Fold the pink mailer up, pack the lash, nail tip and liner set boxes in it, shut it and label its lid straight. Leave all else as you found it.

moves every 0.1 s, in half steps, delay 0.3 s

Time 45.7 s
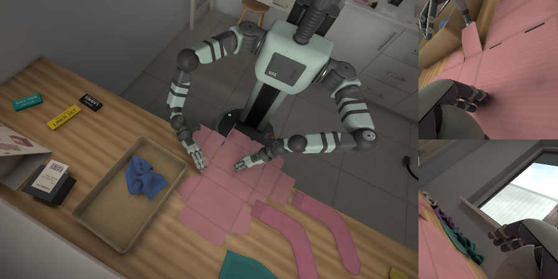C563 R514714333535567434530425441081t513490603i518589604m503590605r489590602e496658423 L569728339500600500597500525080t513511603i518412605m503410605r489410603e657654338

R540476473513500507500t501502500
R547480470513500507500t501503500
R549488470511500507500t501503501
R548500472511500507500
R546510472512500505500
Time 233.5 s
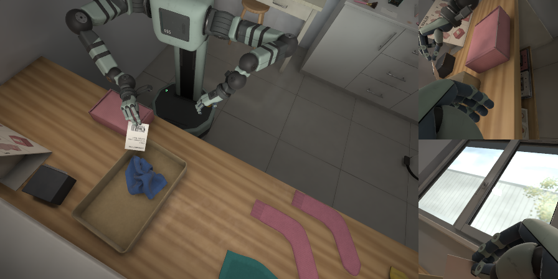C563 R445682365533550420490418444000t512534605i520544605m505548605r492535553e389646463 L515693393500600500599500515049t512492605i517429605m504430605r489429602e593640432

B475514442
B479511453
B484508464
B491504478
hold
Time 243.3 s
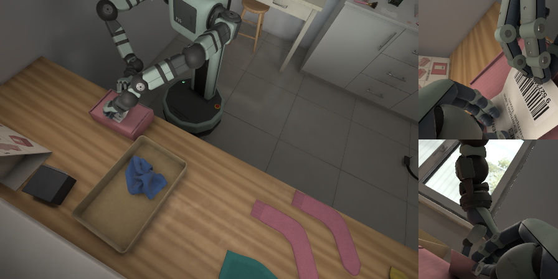C563 R427703404504554416468421448000t512533605i520544606m505547605r492535553e398661499 L419709386497600501597503475017t513476605i518447605m503446605r489446602e502643414

R501500508523490490500t501501500i500499500m500499500
R503498508523492492500t502497500i500503500m500503500
R503498508524494496500t502492500i500507500m500506500
R503498508526494498500t502488500i500511500m500510500r500500501 Lt499499500
R500498506528494500500t500488500i500513500m500512500r500499502
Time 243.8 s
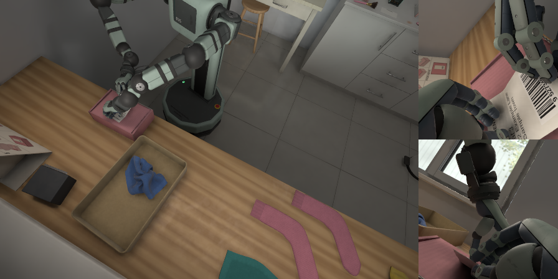C563 R428704405516568429466436431001t511533604i520545606m505548605r492535553e393651505 L419709386497600501597503475014t514473604i517447605m503446605r489446602e502643414

R500500506528494500500t500489500i500513500m500512500 Lt499500500
R502500504528494502500t499500500i500501500m500501500
R500500504526492504500t500499500i500501500m500501500 Lt499501500
R498502504526492506500t500498500i500502500m500503500
R498502502527490508500t500493500i499508500m500508500
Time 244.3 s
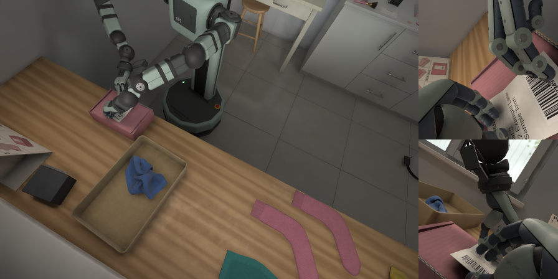C563 R428704407520583448469455416030t513519605i520560605m505563605r492534555e394640506 L419709386497600501597503475014t513473604i517447605m503446605r489446602e502643414

R498500500529488510500t500490500i500511500m500511500 Lt499501500
R496500498529488512500t500488500i500511500m500511500
R496502498529486512500t500499500i500500499m501500500 Lt499501501
R494502496527486512500t500499500i499500500m500499500 L504510502t498502501
R491500493525488512500t500498500i500502500m500501500
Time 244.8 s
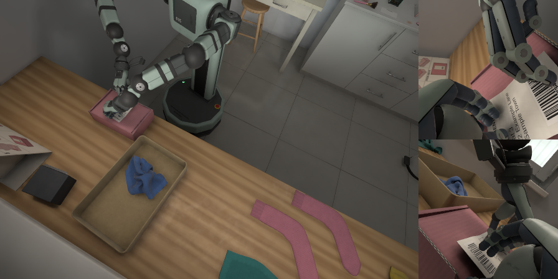C563 R428705409517594472480476405043t512513605i520567606m505570605r492534555e399631501 L419710386497600501597503475014t513474604i517447605m503446605r489446602e502643414

R487504487525488514500t500494500i500506500m500505500
R485504483527486514500m500504500
R485506483527486514500m500501500 Lt499503501
R487508485523486512500i500501500m500499500
R491516489513492507500
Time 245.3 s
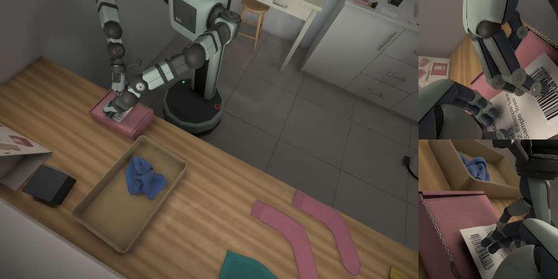C563 R425706407508600498493498400054t512507605i520572605m505574605r492534555e409627493 L419709386497600501597503475014t512474604i517447605m503446605r489446602e502643414

R496520498 Lt499504501
R503516510
R508514523e487506507
R514512531m500500501e485502511 Lt499505501
R515512533e487498511
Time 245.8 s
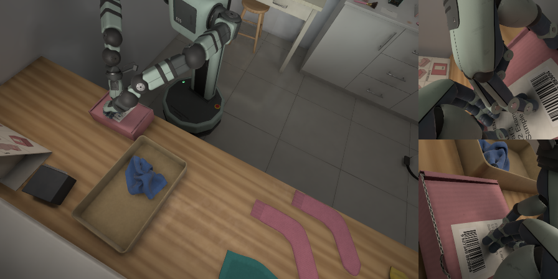C563 R423709404500599511500511401056t512505605i520574605m505573605r492534555e415628487 L419709386497600501597503475014t513473604i517447605m503446605r489446602e502643414

R515512533e489496511
R513512533m501498502e489498509 Lt499505501
R510512525
Rm501496502 Lt499506501
Rm501495501
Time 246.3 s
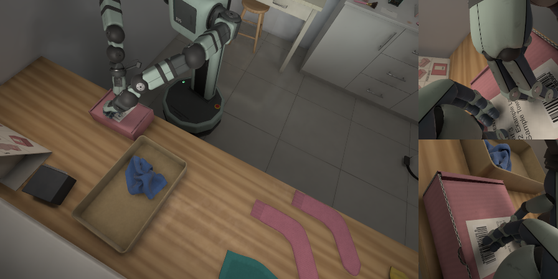C563 R426709411500599510500510401058t512505605i520574605m505576604r492534555e411626491 L419709386497600501597503475015t513474604i517447605m503446605r489446602e502643414

Rm501494501
R504510506m501493501 L504506500t499506501
R503490508m501493501 L504484500
R499470516t500497500i500503500m501496501 L506460498t499508501i500498500m500498500r500498500
R487458537498500500500t500494500i500506500m500505500 L510446495500494502500t500506500i500494500m500494500r500495500
R475462566492498499500t500494500i500506500m499509499 L517450491498486504500t501505499i500491500m500491500r500492500
